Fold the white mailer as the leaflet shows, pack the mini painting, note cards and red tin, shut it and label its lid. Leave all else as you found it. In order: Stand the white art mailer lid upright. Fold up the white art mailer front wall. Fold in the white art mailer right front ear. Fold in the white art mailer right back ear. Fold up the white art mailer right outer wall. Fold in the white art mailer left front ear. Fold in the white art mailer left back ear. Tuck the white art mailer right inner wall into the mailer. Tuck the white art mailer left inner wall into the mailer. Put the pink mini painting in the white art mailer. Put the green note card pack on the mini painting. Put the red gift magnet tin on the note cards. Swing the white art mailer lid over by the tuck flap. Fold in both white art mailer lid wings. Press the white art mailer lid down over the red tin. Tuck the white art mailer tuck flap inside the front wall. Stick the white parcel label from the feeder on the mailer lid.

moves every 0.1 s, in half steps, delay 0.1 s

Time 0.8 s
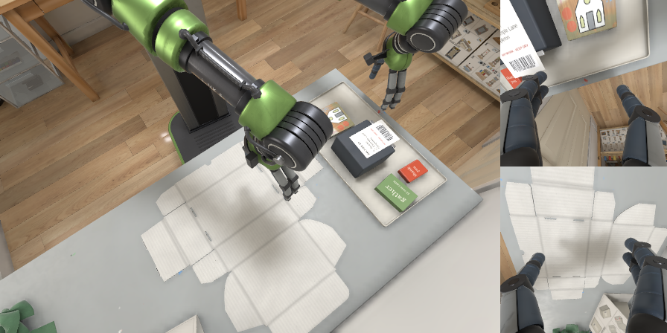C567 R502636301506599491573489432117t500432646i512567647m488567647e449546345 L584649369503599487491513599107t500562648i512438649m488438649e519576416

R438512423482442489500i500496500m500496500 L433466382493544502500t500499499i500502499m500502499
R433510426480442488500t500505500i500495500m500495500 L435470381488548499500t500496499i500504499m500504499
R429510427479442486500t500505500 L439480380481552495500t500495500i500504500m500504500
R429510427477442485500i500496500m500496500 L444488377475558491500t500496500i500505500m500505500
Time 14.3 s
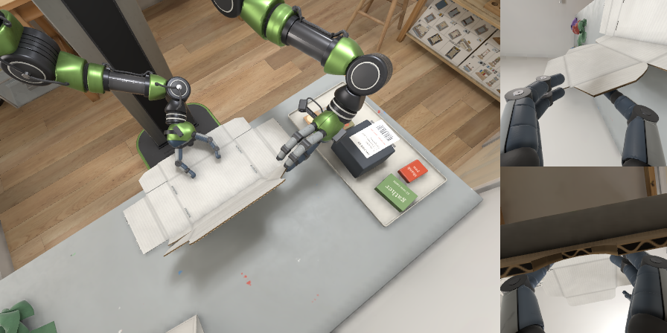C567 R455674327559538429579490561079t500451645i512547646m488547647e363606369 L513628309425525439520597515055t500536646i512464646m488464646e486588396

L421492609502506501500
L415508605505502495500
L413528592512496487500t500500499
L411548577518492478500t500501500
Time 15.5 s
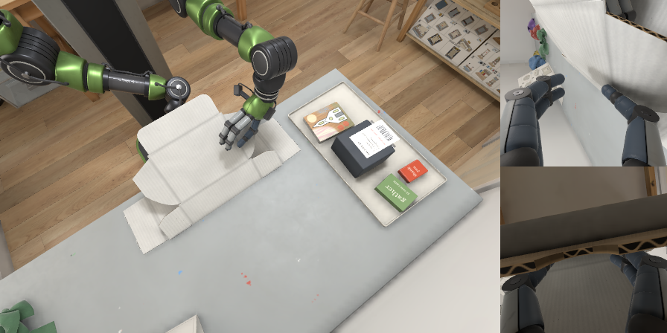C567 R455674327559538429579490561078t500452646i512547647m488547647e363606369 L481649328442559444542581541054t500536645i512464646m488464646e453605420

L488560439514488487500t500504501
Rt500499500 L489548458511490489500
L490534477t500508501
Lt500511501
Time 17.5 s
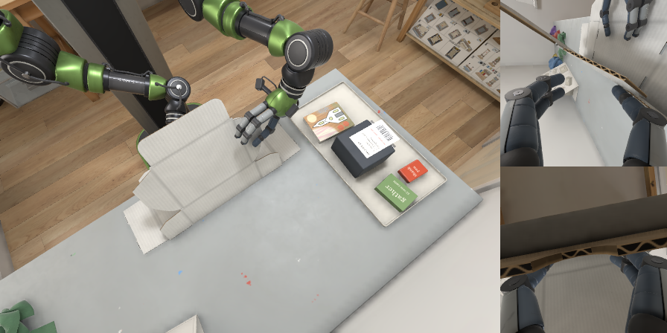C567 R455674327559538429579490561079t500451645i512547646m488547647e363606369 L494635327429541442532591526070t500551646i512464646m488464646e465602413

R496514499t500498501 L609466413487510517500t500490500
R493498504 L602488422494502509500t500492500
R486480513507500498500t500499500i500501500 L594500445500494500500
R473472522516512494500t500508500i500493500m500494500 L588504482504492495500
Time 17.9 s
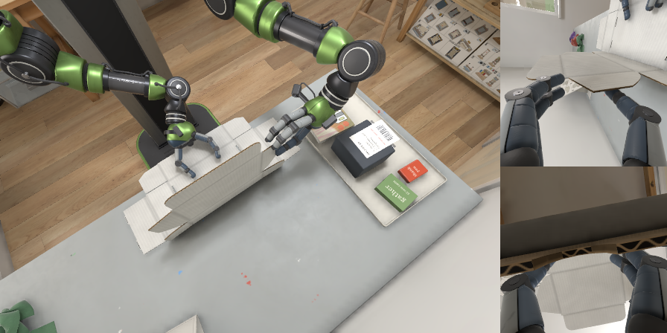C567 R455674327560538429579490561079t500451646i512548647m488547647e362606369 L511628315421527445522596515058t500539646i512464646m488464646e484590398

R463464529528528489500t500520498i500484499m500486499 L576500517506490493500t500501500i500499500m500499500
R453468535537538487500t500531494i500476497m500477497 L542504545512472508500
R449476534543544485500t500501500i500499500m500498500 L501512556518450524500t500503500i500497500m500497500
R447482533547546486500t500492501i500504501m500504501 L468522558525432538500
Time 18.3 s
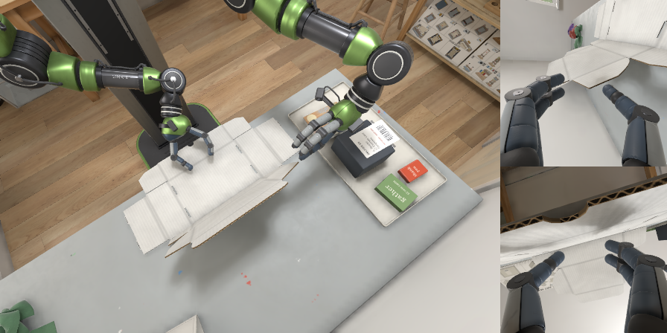C567 R450670330554544428584480551050t500468644i512535646m488536646e357607369 L523628314425529441522596519057t500538646i512464646m488464646e493584396

R449486534550546485500t500489502i500505501m500505501 L449526550528424543500t500503500i500497500m500497500
R448488531550546485500t500496500i500501500m500501500 L439530541531420546500
R450492530550546485500t500503500i500496500m500496500 L433534534534420544500t500503500i500497500m500497500
R453496527548546484500t500506500i500496500m500496500 L429538524535420545500
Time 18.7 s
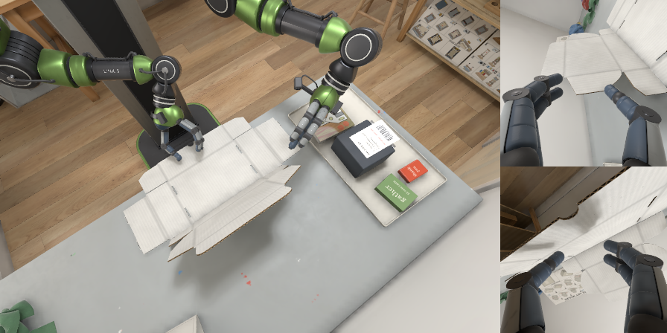C567 R442668335540559430591464522057t500462645i512537647m488537646e352607368 L518632322446525420491593535062t500541646i512461646m488461646e478597409

R456500525546546482500t500503500i500497500m500497500 L429542518538422543500t500503499i500497500m500497500
R459508522547544480500t500505500i500496500m500496500 L428544512540422544500t500502500
R460516518546542475500t500513497i500489498m500489498 L429544508540422544500t500502500i500497500m500497500
R459526512546538469500t500504500i500495500m500495500 L431546502540422544500
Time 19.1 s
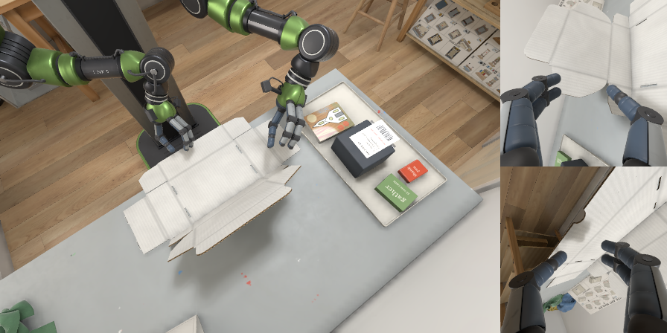C567 R435668339530573438588454489050t500466645i512534647m488534646e348606368 L509638325477534409454579541068t500544645i512459646m488459646e460604420

R457532507544536460500t500504500i500496500m500496500 L432548498540422544500t500503500i500496500m500496500
R453540504542534451500t500511497i500490498m500490498 L433550494540422544500t500502500
R452540501536532450500t500502500i500498500m500498500 L434552492540422544500t500503500i500497500m500497500
R463530500525524461500t500510497i500491498m500492498 L434552490539422546500i500498500m500498500
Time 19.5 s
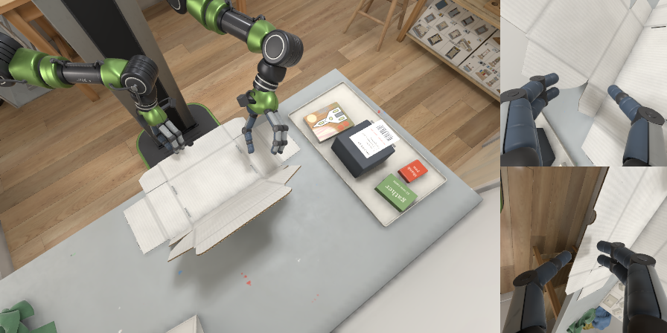C567 R429673341534580451574445460034t500475644i512526646m488526646e338605370 L499646324505551414423556529074t500546646i512455646m488455646e449606428

R477516500515514477500t500494503i500503502m500503502 L435554487539422546500t500503500i500497500m500497500
Ri500503501 L433556486537422547500
L434556484537422547500t500503500i500497500m500497500
L434554484535420545500
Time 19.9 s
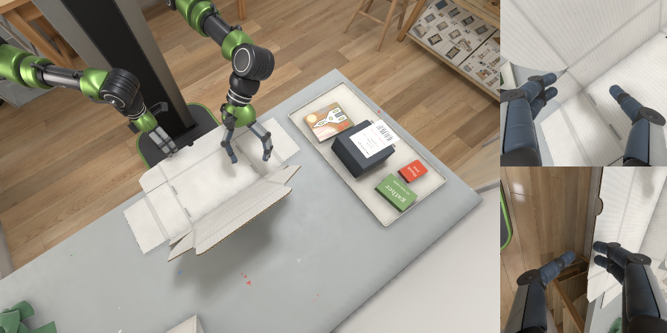C567 R424677341542579456559439447030t500477645i512523646m488524646e329603373 L490655322523571433405532502079t500548646i512453646m488453646e445607430

Rm500501500 L434550484535420545500t500503500i500497500m500497500
L435548487534418544500
L439546490532422542500
R499500502 L455532492523442531500
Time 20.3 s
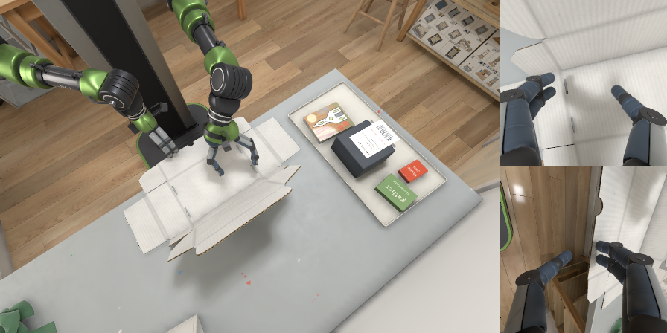C567 R424677341542579456559439446034t500474646i512526646m488525647e329603374 L480664320527587459407512464084t500551646i512450647m488450647e446606428

hold
hold
hold
L497500503500498500500
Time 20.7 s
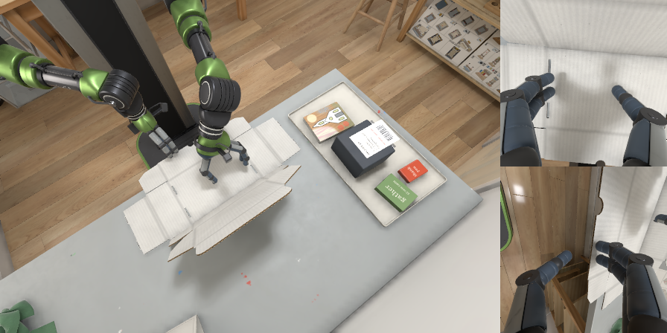C567 R424677341542579456559439446035t500474646i512526646m488526647e329603373 L474668319523594475418505443085t500552646i512449647m488449647e447606424

hold
hold
hold
hold
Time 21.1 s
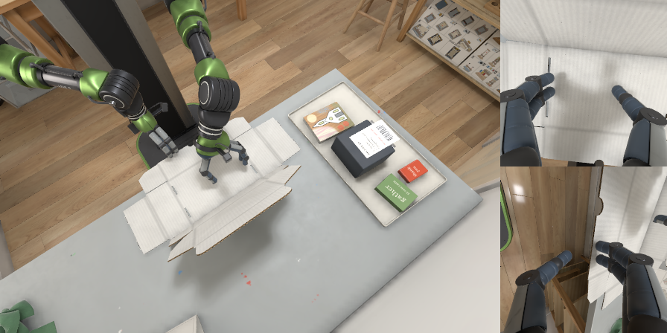C567 R424677341542579456559439446035t500474646i512526646m488526647e329603373 L474668319523594475418505442085t500552646i512449647m488449647e447606424

hold
L502500501
hold
R501500502
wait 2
R499498502
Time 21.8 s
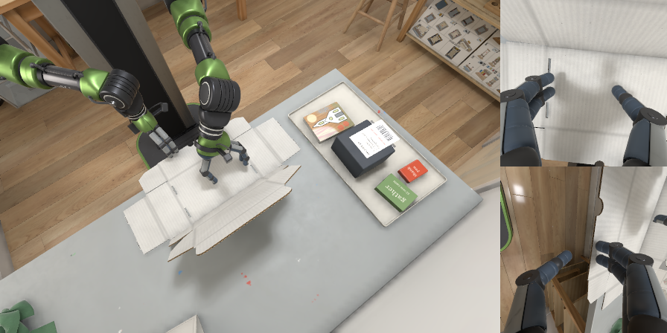C567 R425677341542579456559439446035t500474646i512526646m488526647e329603373 L474668319523594475418505443085t500552646i512449647m488449647e447606424

hold
hold
R511500484490500491500 L501518498500502500500
R523500467480502482500 L504538493
R533500453471502471500 L504548493
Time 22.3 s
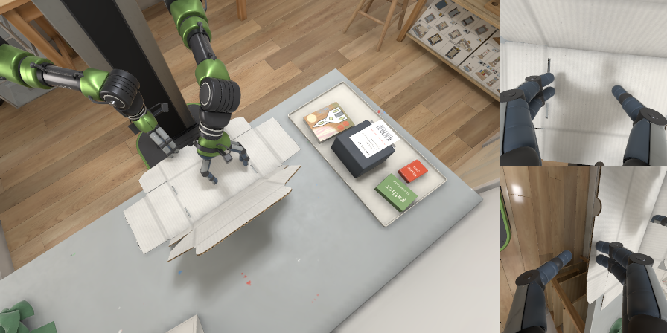C567 R425677340544578455558437448035t500474646i512526646m488526647e329603373 L475670319523594475418505443085t500552646i512449647m488449647e447606424

R534494451467502468500 L504544495
R526476464475502479500 L501528498
R516454479486504492500 L501520502
R512440485498502499500
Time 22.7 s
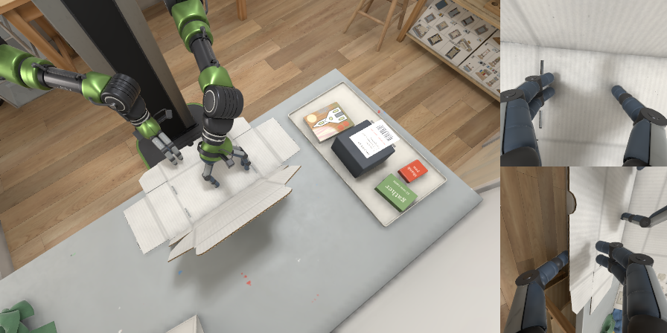C567 R430675333553563443547423457035t500473646i512526646m488526647e328603373 L475674318522594474418504444085t500551645i512449647m488449646e448606422

R513434483502500501500
R518436474504496495500t500502499 Lt500502500
R524438465505494491500 L501520504
R530446456506494493500t500507498 Lm500500501
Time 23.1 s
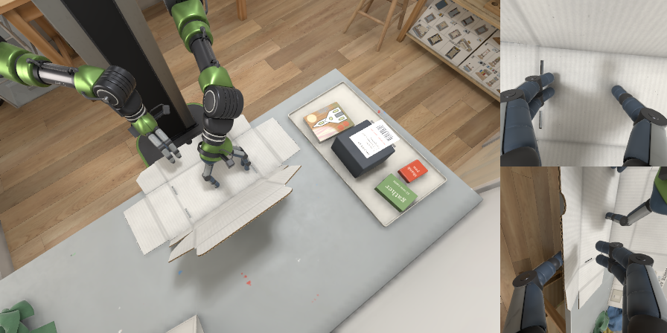C567 R432666330553563444547423457041t500467647i512526646m488526647e328603374 L475674318522594474418504443085t500551645i512449647m488449646e448606422

R536454450508496500500t500509498
R542466443511498507500t500510498 Lm500500502
R546478438511500511500t500510498 Lt500502501
R548494436513500514500t500510498
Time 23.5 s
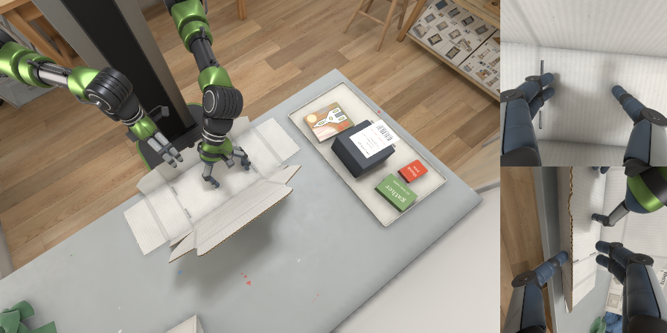C567 R437659323554566448548425454039t500469646i512526646m488526647e334604376 L475674318523594474418504443085t500551645i512449647m488449646e448606422

R546506436515500514500t500510498
R546516438513500514500t500510498
R542524443513500512500
R530522456t500507499
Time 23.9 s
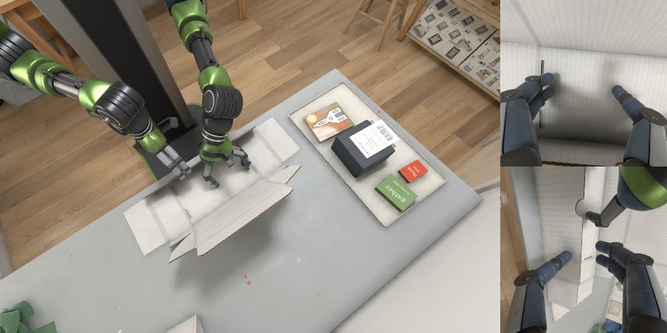C567 R443660315549574453554432449033t500475644i512526646m488526647e347606371 L475674318523594474418504443085t500552646i512449647m488450647e448606422

Rt500504500 Lt500502500m500499501
Rt500501501
R503504497t500500501
R485490523492500492500t500499501
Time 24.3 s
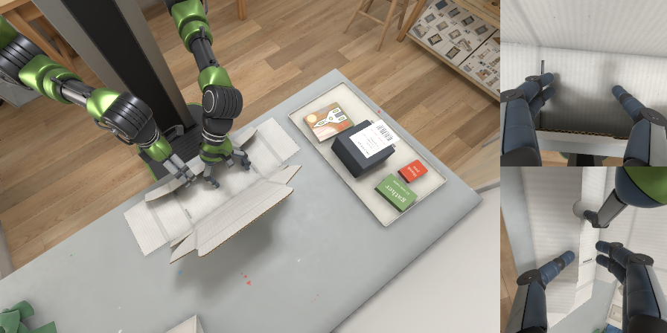C567 R446662311547577456555436447030t500478644i512526646m488526647e354607368 L475674317523594474418504442085t500552646i512449647m488450647e448606422

R463480554483500485500t500498501 L496518505504502501500
R441484586477500477500t500497501 L484504504509502505500m500498500
R430494599476500475500t500496502 L469490506516504511500
R430484581483502487500t500496501 L444490522530508520500
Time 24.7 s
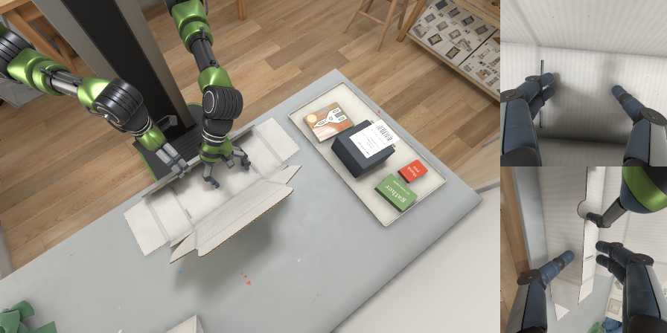C567 R440660319552569450550428452032t500477645i512526646m488526647e345606373 L475674317522594476418504443085t500551646i512449647m488449647e448606421

R438462554493504502500t500497501 L423492541542514528500
R447442529501504513500t500498500 L413498555551516535500t500500499m500501500
R453438514507502521500t500502500i500498500m500498500 L412504563555518536500t500499500
R446452494512486524500t500505498m500497499 L431504554542514528500
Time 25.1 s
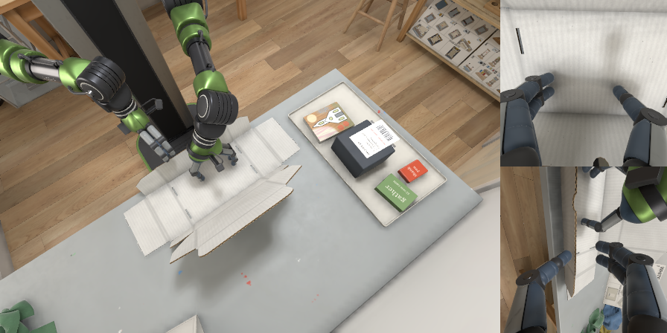C567 R431654327551567446549426455035t500473646i512526646m488526647e330603376 L463673323507600495414503449087t500553645i512449647m488448647e449605418

R435470474520466524500t500504499i500497500m500496500 L453500543
R424484459527444516500t500506498i500497499m500496499 L464498540
R420490451529430502500t500512496i500491497m500491497 L465498546
R419494449523424483500t500503501i500496500m500496500 L461500554502498501500
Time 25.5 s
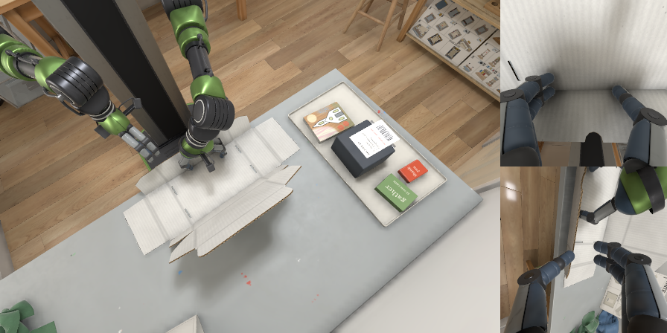C567 R421650323551578463565437458026t500479644i512523646m488522646e330603381 L455674331497600510412502453086t500552646i512449647m488449647e449605415

R419496453518422472500t500501502m500497501 L457500559
R431504473520420470500t500498503i500499502m500499502 L457500561
R442510499523416475500t500503501i500497501m500497501 L459500559500498500500
R441518536522414479500i500496500m500495500 L470500544
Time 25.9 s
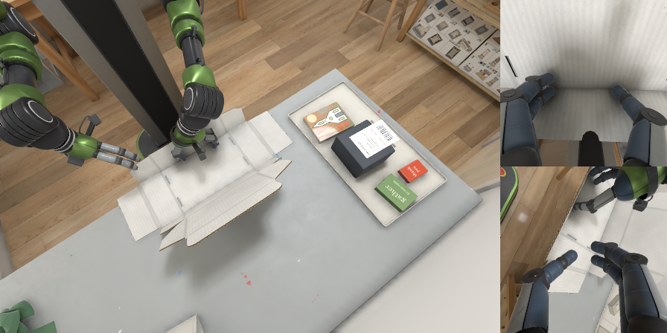C567 R410649318569572499570432479019t500482646i512519646m488517647e340603390 L448673339497599510412502453086t500552646i512449647m488449647e446606424

R435524563518416478500t500506500i500495500m500495500 L485500525498498499500
R429542578518420478500i500495500m500495500 L504496501484494489500
R433564577518426478500t500505500i500495500m500495500 L522494487466488478500
R455590552515436483500t500506500i500495500m500495500 L533490476455484469500
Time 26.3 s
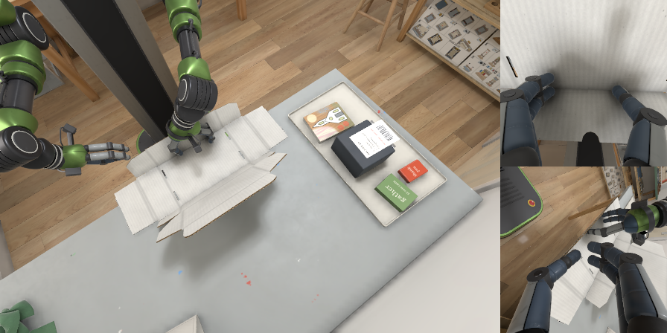C567 R400654327569562538566425501008t500488646i512513647m488512647e347604389 L446673343499600506413503451086t500552646i512449647m488449647e444607431

R477602523510448486500i500495500m500495500 L542490468451484466500
R493580504505464491500t500505500i500495500m500495500 L548492453463488475500
R499548498i500495500m500495500 L551496443479492486500
Rt500503499i500498499m500497499 L540498451
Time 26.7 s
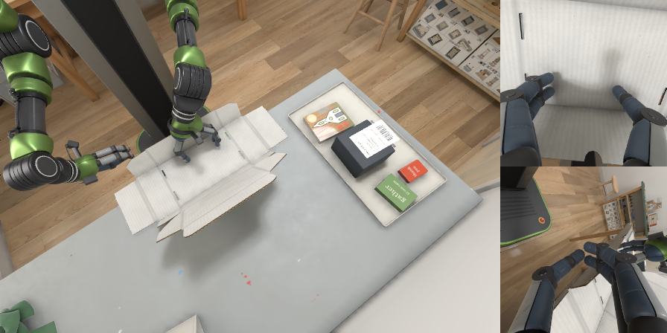C567 R396667332560554559558420514000t500494646i512508647m488507647e350605383 L453672337515598485418504443086t500552646i512449647m488449647e442606439

Rt500511494i500492496m500491496
Rt500517490i500487494m500487493
Rt500522486i500483491m500482490
Rt500515492i500488495m500487494
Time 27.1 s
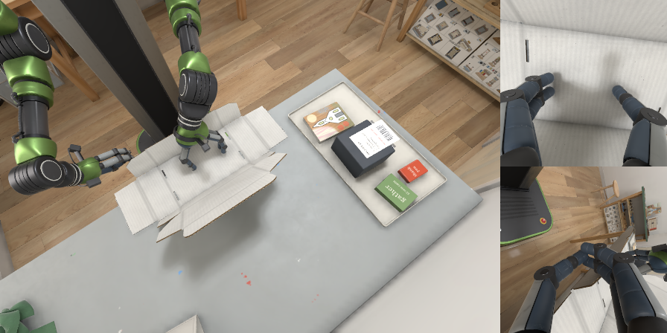C567 R396669331559554560558420515000t500498643i512504645m488503646e350606382 L457672331517597483418504442086t500552646i512449647m488449647e443607435

Rt500508497i500494498m500493497
Rt500500501i500500501m500499500 L500500500
Rt500498501i500502501m500501501 L498508499500502500500
R503500497m500501500 L498516499
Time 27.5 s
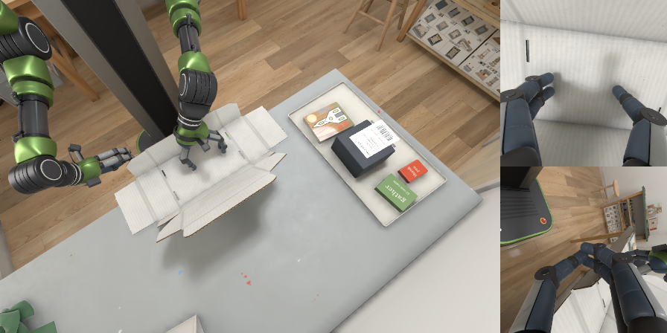C567 R396669331559554560558420515000t500498644i512505646m488504646e350606382 L457672331517597483418504442086t500552646i512449647m488449647e443607435

R518498474495504496500t500499500i500501500 L498522499500504500500
R537496446489506493500t500500499 L498522499500504500500
R561494428482506489500 L500520500500504500500
R579494424477504485500m500499500
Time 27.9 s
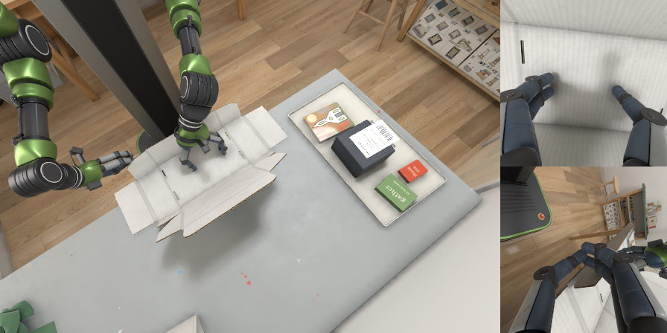C567 R399669327561554557556419517000t500497644i512505646m488505646e351606379 L457674331516597482417503444085t500551645i512449647m488448647e443607434

R595498439473502486500i500499500
R609500459470502488500
R613504487472500495500 Lm500502501
R612510516475500501500 Lt500503500m500503501
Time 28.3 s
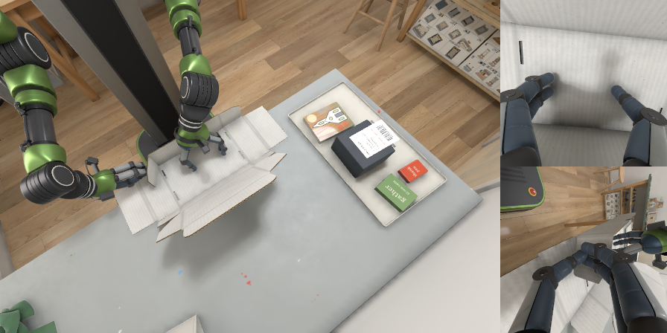C567 R414669318566558549551418528000t500496644i512505646m488504646e352606373 L457674331516597481417503444085t500550645i512449647m488447646e444607434

R597516547481500509500
R577520567484502512500i500501500 Lm500504501
R548516559489502511500 Lt500504500
R523508531495502505500
